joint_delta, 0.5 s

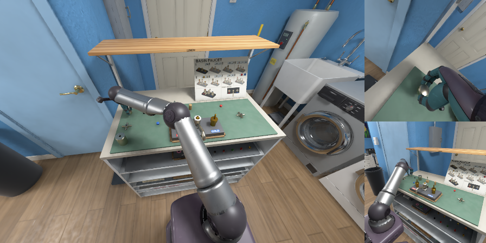R joints -23 61 43 43 -66 61 54, 678 418 40, 0 0 -100, 100 9 0, 26, tips 16 26 124, 24 66 125, 5 67 125, -9 40 60, -21 40 54. Torso joints 552. Base. Head -7 46. Camera 23 146 579, 69 -9 -72, -13 -99 0

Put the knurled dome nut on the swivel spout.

R673335575723559458444485t501525492i498486496m500488495r499501497l500501497 T501 B500500500
